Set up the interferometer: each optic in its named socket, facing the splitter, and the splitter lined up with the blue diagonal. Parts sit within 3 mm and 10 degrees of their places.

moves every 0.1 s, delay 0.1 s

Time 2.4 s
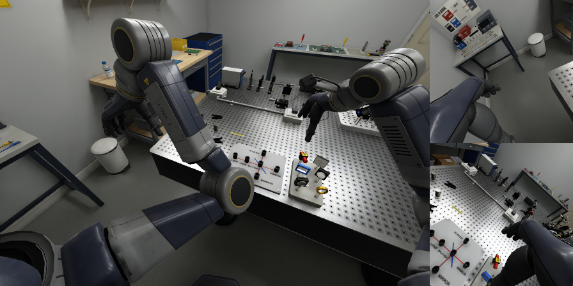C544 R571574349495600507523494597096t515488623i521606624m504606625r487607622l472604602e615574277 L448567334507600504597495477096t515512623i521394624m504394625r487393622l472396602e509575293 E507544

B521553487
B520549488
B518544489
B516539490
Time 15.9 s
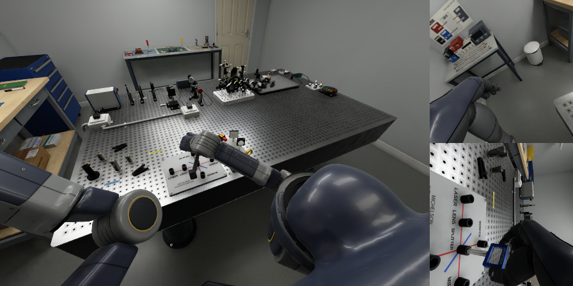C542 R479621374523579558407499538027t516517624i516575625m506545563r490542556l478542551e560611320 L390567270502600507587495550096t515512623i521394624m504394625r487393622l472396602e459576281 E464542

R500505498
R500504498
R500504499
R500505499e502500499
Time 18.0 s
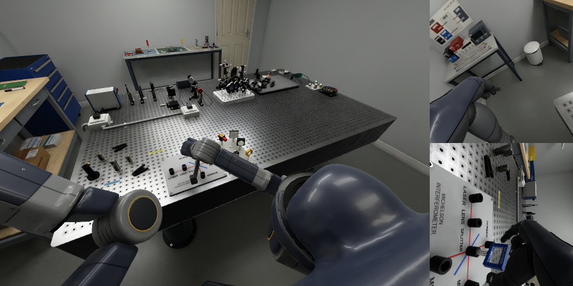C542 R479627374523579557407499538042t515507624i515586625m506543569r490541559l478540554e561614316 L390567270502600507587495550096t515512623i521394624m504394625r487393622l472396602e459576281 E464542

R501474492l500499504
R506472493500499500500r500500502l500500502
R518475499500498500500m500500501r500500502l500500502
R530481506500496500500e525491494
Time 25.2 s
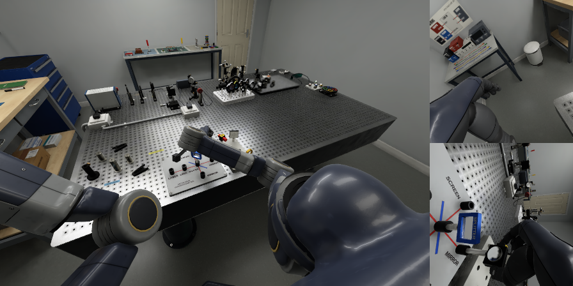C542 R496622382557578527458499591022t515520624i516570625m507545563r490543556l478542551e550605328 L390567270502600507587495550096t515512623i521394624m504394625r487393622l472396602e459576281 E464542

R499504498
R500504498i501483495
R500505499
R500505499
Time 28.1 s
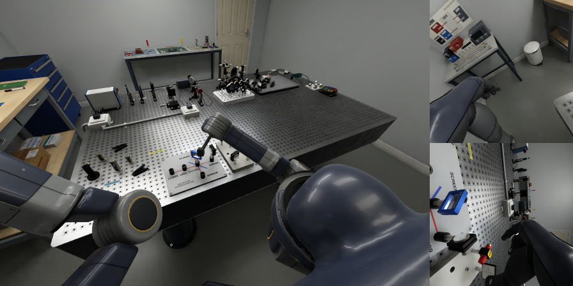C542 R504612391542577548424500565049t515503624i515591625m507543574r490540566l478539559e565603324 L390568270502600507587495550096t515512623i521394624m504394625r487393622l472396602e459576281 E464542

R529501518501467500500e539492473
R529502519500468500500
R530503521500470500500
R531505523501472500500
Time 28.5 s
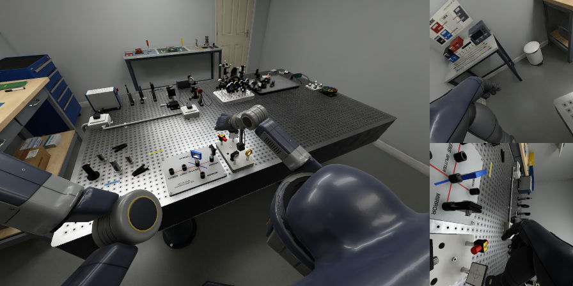C542 R516613400515577562403501522049t515503624i515591625m507543574r490540566l478539559e582600313 L390568270502600507587495550096t515512623i521394624m504394625r487393622l472396602e459576281 E464542

R525507521501478501500
R517509516501487501500
R508508508
R502503502
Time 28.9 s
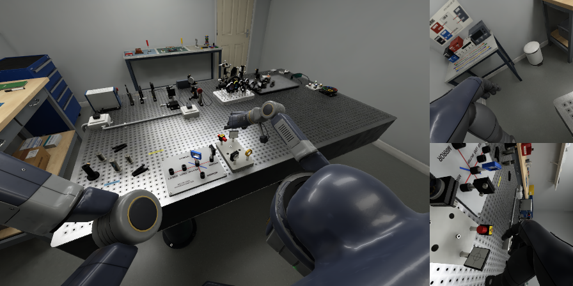C542 R525617408497576565400500496049t515503624i515591625m507543574r490540566l478539559e584597312 L390568270502600507587495550096t515512623i521394624m504394625r487393622l472396602e459576280 E464542

hold
hold
R499500499i500499500
R499505501500499500500t500505500i500495500
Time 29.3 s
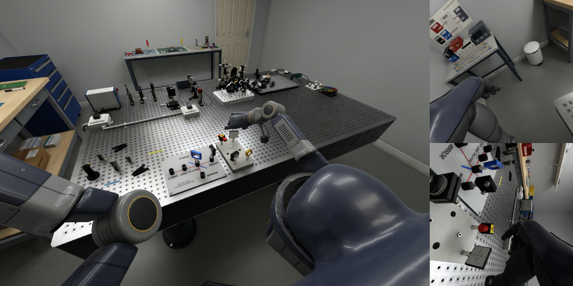C542 R525617409497576565400500496049t515503624i515591625m507543574r490540566l478539559e584598313 L390568270502600507587495550096t515512623i521394624m504394625r487393622l472396602e459576281 E464542

R499511504
R499518507i500494500
R499522508t500504500i500494500e493504504
R499519506t500504500i500495500
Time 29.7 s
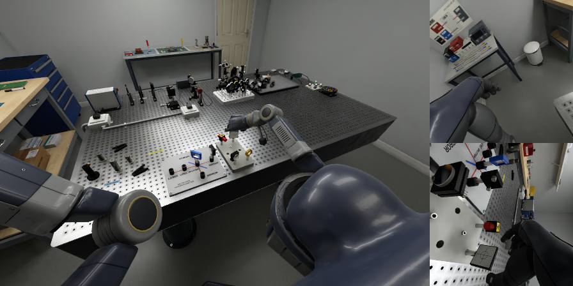C542 R525624412497576565400500495041t515507624i515585625m507543574r490540566l478539559e582599314 L390568270502600507587495550096t515512623i521394624m504394625r487393622l472396602e459576281 E464542

R500513503t500504500i500495500
R500506500t500504500i500495500
R500501499t500504500i500495500
Ri500495500
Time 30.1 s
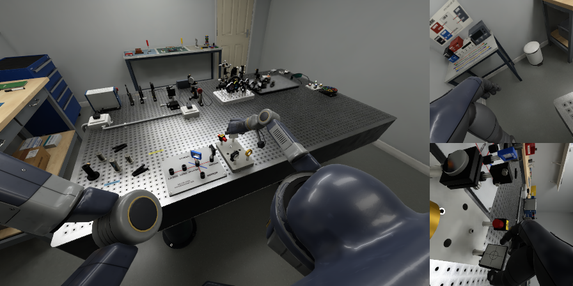C542 R525629414497576565400500495034t515512624i515578625m507543574r490540566l478539559e580601314 L390568270502600507587495550096t515512623i521394624m504394625r487393622l472396602e459576281 E464542

Rt500504500i500495500
Rt500504500i500495500
Rt500501500i500499500
Rt501507499i501493499m500500499r500501499l501500499
Rt501514498i502487497m500500497r500500497l501500497
Rt501518497i502483496
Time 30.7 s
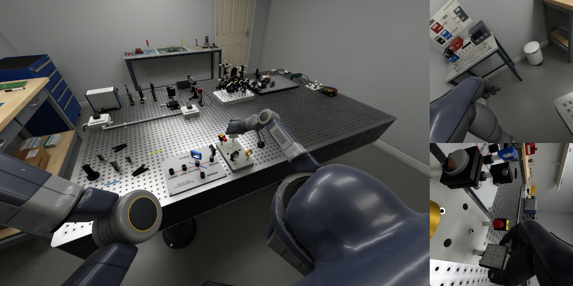C542 R525629414497576565400500495029t515515624i515574625m507543573r490540565l479539559e580601314 L390568270502600507587495550096t515512623i521394624m504394625r487393622l472396602e459576281 E464542

Rm500500497r500500497
Rt501518497i502482496m500500497r500500497l501500498
Rm500500497l501501498
R500497499m500500497r500500497l501501498
R500489499m500500497r500500497l500500498
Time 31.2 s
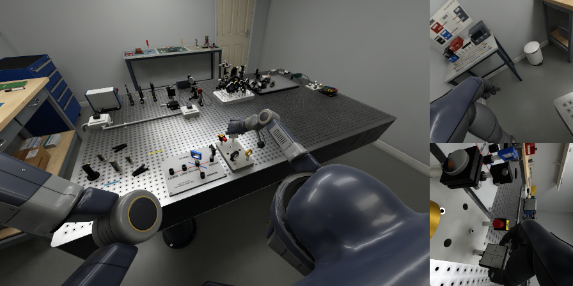C542 R525629414497576565400500495027t515516624i516573625m507543568r490540561l479540555e580601314 L390568270502600507587495550096t515512623i521394624m504394625r487393622l472396602e459576281 E464542

R499479498
R498467497m500500497r500501497l500500498
R495459496500499500500e506480510
R489458494500497500500e504478512
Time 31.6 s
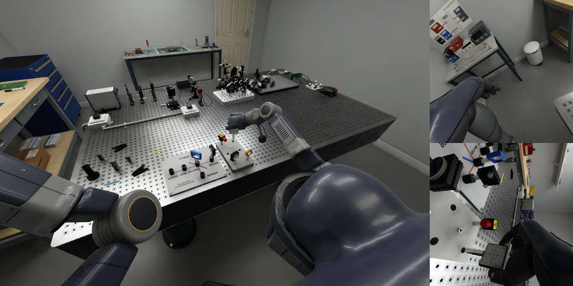C542 R525619413497576565400500495027t515516624i516573625m507543565r490540558l479540553e581598315 L390568270502600507587495550096t515512623i521394624m504394625r487393622l472396602e459576280 E464542

R482463490500495500500m500501499r499501499l500501499e500482512
R474471487500494500500e497486511
R467479484500493500500
R460487481500491500500i501483496m500501499r500502499l500501499
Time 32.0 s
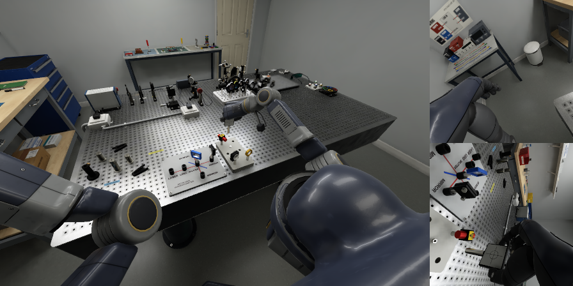C542 R515605409492576564401500487028t515516624i516573625m507544563r490541557l479541552e582590320 L390567270502600507587495550096t515512623i521394624m504394625r487393622l472396602e459576281 E464542

R454495478500490500500
R449502476500490500500e485502511
R447507475500490501500e483502512
R447509475500489501500e480504512
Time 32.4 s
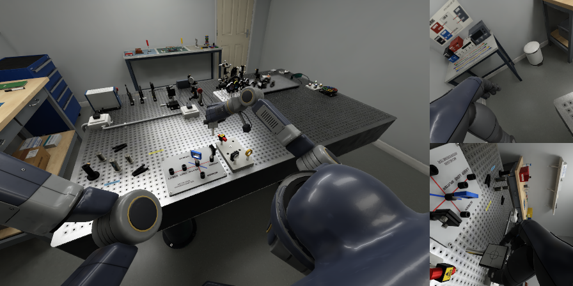C542 R495604400483576562404501473028t515516624i514573625m507545563r490543556l478542551e577589325 L390568270502600507587495550096t515512623i521394624m504394625r487393622l472396602e459576281 E464542

R449512476500490500500e477506512
R458519480500493500500e480510507
R469526485e485513502
R484526491500498501500e491513498
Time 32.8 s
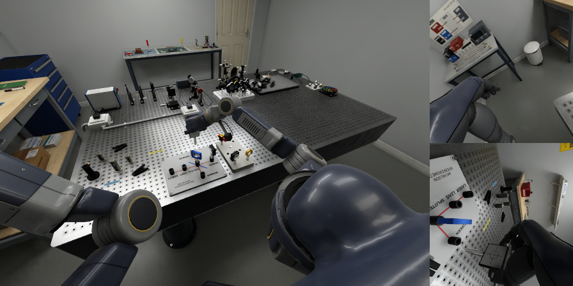C542 R474611392475577559408500461028t515516624i514573625m507545563r490543556l478542551e569592329 L390568270502600507587495550096t515512623i521394624m504394625r487393622l472396602e460576281 E464542

R495520496
R500511498
hold
hold
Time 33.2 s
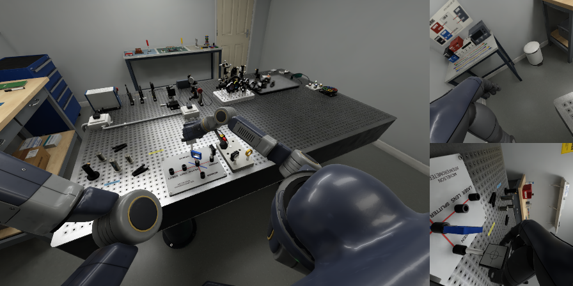C542 R471619390474576559408499460028t515516624i514573625m507545563r490543556l478542551e567596328 L390567270502600507587495550096t515512623i521394624m504394625r487393622l472396602e459576281 E464542

hold
R500500499
R501502500
R502504500
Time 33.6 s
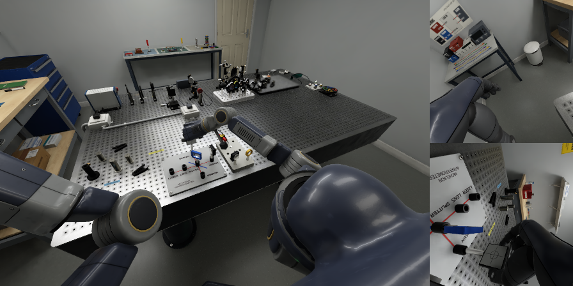C542 R472619391474576559408499460028t515516624i514573625m507545563r490543556l478542551e567597328 L390568270502600507587495550096t515512623i521394624m504394625r487393622l472396602e459576281 E464542

R501504499
R500505498
R500505498
R500504498
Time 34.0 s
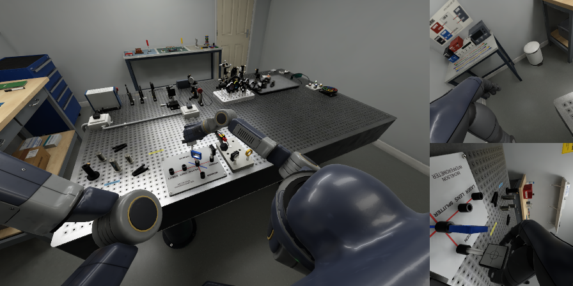C542 R472622391474576559408499460028t515516624i514573625m507545563r490543556l478542551e567598327 L390567270502600507587495550096t515512623i521394624m504394625r487393622l472396602e459576281 E464542

R500504499
R500505499
R500505498
R500505498t499518497
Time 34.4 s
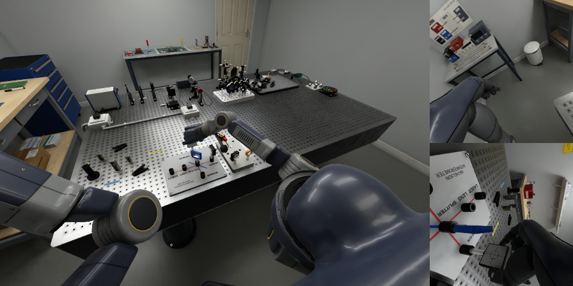C542 R472624391474576559408499460028t515516624i514573625m507545563r490543556l478542551e566599326 L390568270502600507587495550096t515512623i521394624m504394625r487393622l472396602e459576281 E464542

R500505499
R500505499
R500504499
hold
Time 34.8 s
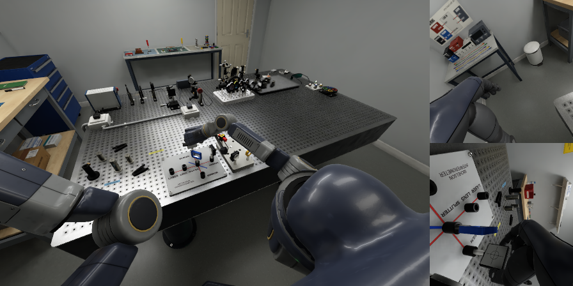C542 R472627391474576559408499460028t514516624i514573625m507545563r490543556l478542551e566600326 L390568270502600507587495550096t515512623i521394624m504394625r487393622l472396602e460576281 E464542

hold
R500500499t501516498i503484497
R500501499t500507499i501493499
Rt500499500i500501500
Rt500498500i500501500
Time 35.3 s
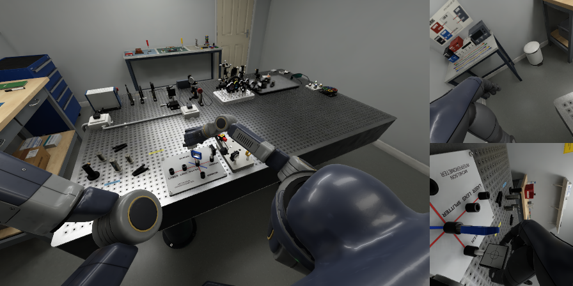C542 R472627391474576559408499460029t514516624i514574625m507545563r490543556l478542551e566601325 L390568270502600507587495550096t515512623i521394624m504394625r487393622l472396602e460576281 E464542

Rt500497500i500502500
Rt500496500i500503500
Rt500491500i500511500m500499504r500499502l500499501
R500497498t500498500i500506500m500499506
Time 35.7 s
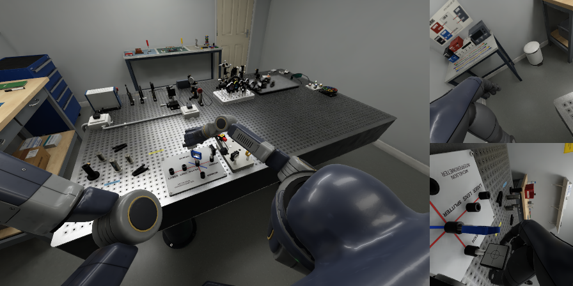C542 R472627391474576559408499460033t514513624i514577625m507545563r490543556l478542551e566601325 L390568270502600507587495550096t515512623i521394624m504394625r487393622l472396602e459576281 E464542

R501490495t501500500m500498507r500498506l501498505
R502481493t501503500m500500506r500499504l501499504
R506474491i501499500m500500505r500497504e508488503
R512471492500499500500m500500504r500498503l500499505e512486502
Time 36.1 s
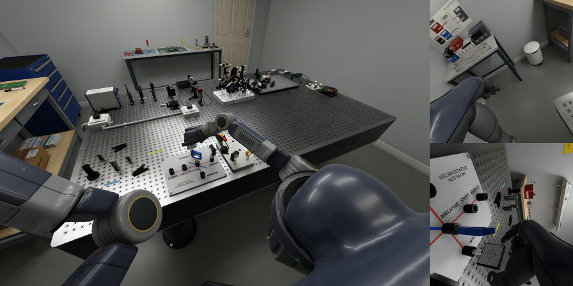C542 R472624390474576559408499460038t514510624i514583625m507543570r490541561l479540555e567600325 L390568270502600507587495550096t515512623i521394624m504394625r487393622l472396602e459576281 E464542

R521475496500497500500r500499503
R530481503500493499500r500500502
R539488511500490499500r500501502
R545495516499488499500
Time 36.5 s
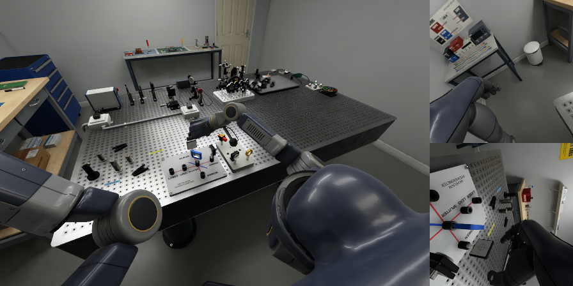C542 R481613389471576558410500456037t515511624i515583625m507543574r490539564l478539559e573595325 L390568270502600507587495550096t515512623i521394624m504394625r487393622l472396602e459576281 E464542

R547500519499487499500e505489503
R547503520500487499500e502485507
R544506520500488499500r500500501e497486509
R537508518500491499500e494487511
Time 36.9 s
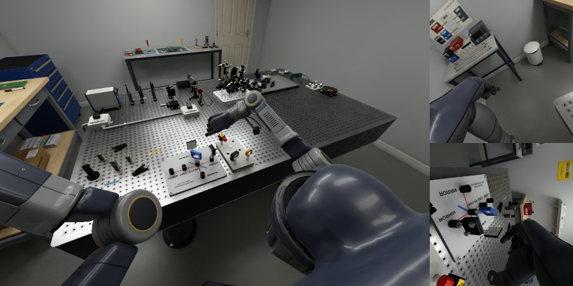C542 R501613397462577551420500440037t515511624i515583625m507543574r490540565l478539560e575591325 L390568270502600507587495550096t515512623i521394624m504394625r487393622l472396602e459576281 E464542

R524511514500495499500
R513510509
R504506503
R501501499
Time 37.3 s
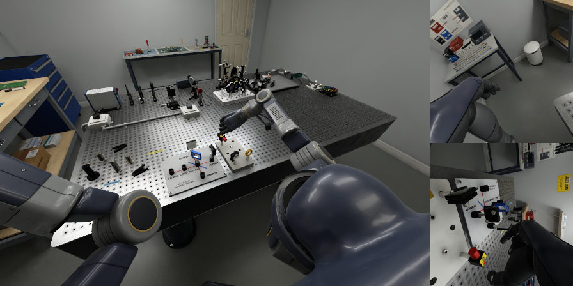C542 R512618403457577547426500433037t515511624i515583625m507543574r490540566l478539560e573588328 L390568270502600507587495550096t515512623i521394624m504394625r487393622l472396602e459576280 E464542

hold
R500499498500500500500
hold
hold
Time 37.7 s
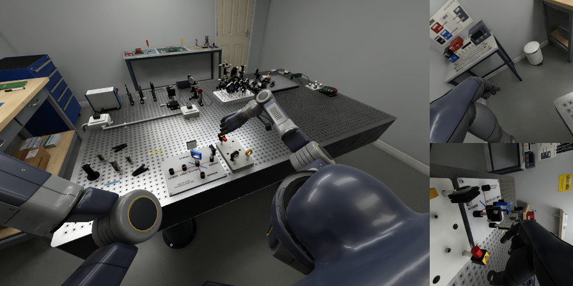C542 R513618404458578547426500433037t515511624i515583625m507543574r490540566l478539560e573588328 L390568270502600507587495550096t515512623i521394624m504394625r487393622l472396602e459576281 E464542

R499502500t501505500i500495500
R498507501
R496514502500499500500i500495500
R495518504t500504500i500495500
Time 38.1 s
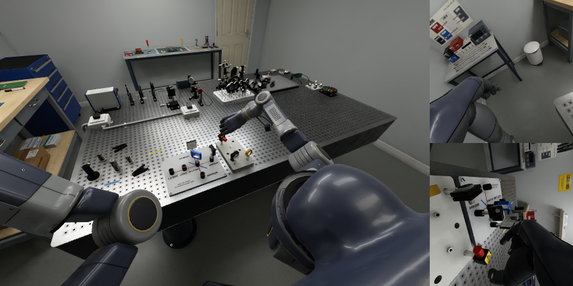C542 R512621404458578547426500433031t515515624i515578625m507543574r490540566l478539560e572589329 L390568270502600507587495550096t515512623i521394624m504394625r487393622l472396602e459576281 E464542

R495518504i500495500
R495515503t500504500i500496500
R497511502t500504500i500496500
R498508500t500504500i500496500
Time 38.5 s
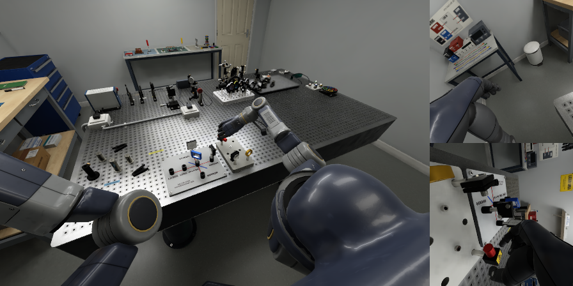C542 R510628407457578546427500432024t515519624i515573625m507543574r490540566l478539560e568591330 L390568270502600507587495550096t515512623i521394624m504394625r487393622l472396602e459576280 E464542

R499504499t500504500i500496500
Rt500504500i500496500
Rt500504500i500496500
Rt500504500i500496500
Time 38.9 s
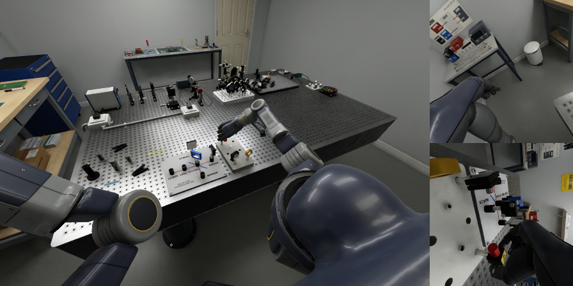C542 R510630407457578546427500432017t516523624i515569625m507543574r490540566l478539560e567591330 L390568270502600507587495550096t515512623i521394624m504394625r487393622l472396602e459576281 E464542

Rt500504500i500496500
Rt500504500i500496500
Rt500503499i500497499
Rt500509497i501491497m500500498r500501498l501501498
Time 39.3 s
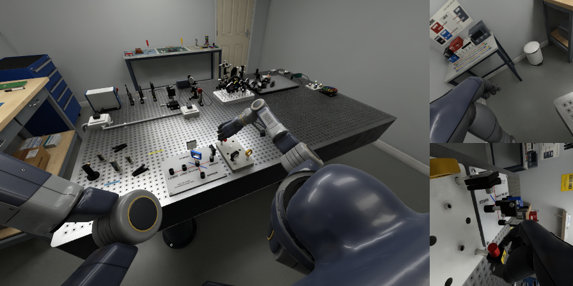C542 R510630407457578546427500432014t516526625i515566626m507543574r490540566l478539560e567591330 L390568270502600507587495550096t515512623i521394624m504394625r487393622l472396602e459576281 E464542

Rt501515495i502485495m500500497r500500497
Rt501517495i502484495m500500497l501501497
R499497498m500500497r500500497
R499490498m500500497r500500497l500500498
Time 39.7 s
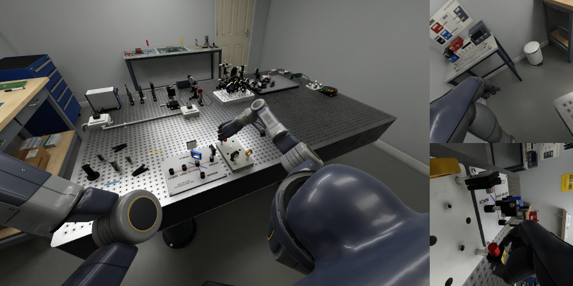C542 R510630407457578546427500432012t516527624i515565625m507543571r490540563l479540557e567591330 L390568270502600507587495550096t515512623i521394624m504394625r487393622l472396602e459576280 E464542

R499480498m500500497r500500497l500500498e503490503
R498469497500501500500m500500497r500500497l500500498e507486502
R495461494500503500500
R489460489500508500500m500500497r500501497l500501498
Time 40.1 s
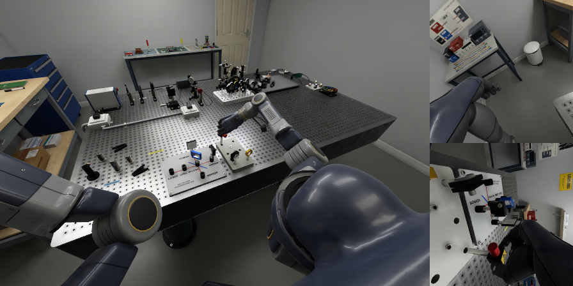C542 R509621406458578547426500433012t516527624i515565625m507543567r490540560l479540555e569588331 L390568270502600507587495550096t515512623i521394624m504394625r487393622l472396602e459576280 E464542

R482464485501514500500
R475471480501520500500
R471477476500525500500m500501498r499501498l500501498e517504486
R468483474500529501500e514499490
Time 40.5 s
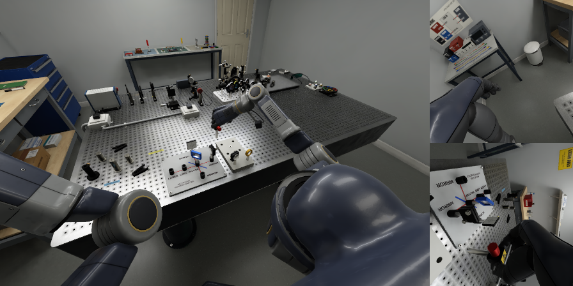C542 R501607401471578556412501453012t516527624i515565625m507543565r490541558l479541553e575588327 L390567270502600507587495550096t515512623i521394624m504394625r487393622l472396602e459576281 E464542

R466489474500530501500e507497496
R466493474500529501500m500501499r500502499e493504503
R466495475500529501500e482505511
R466496475500530501500e473500519
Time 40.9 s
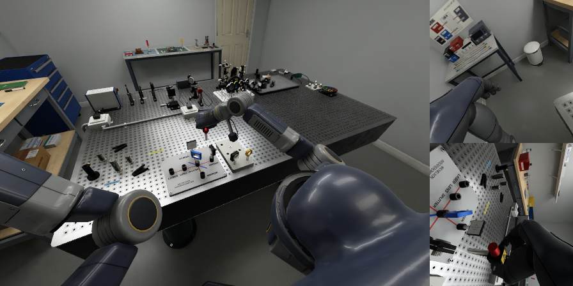C542 R488603391497578563400501494012t516527624i515565625m507545563r490542556l478542551e578588325 L390568270502600507587495550096t515512623i521394624m504394625r487393622l472396602e459576281 E464542

R467496476501531501500
R467496477501531501500
R466496477501532501500
R466498477501532500500e431487524
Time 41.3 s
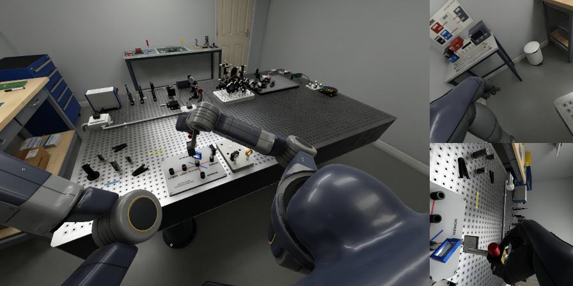C542 R474602381524577559408500538012t516527624i515565625m507545563r490543556l478542551e562587334 L390567270502600507587495550096t515512623i521394624m504394625r487393622l472396602e459576281 E464542

R467499478501531500500e429480518
R467501478500531500500e426485508
R467505477500530500500e426492498
R469512477501526500500e435498491
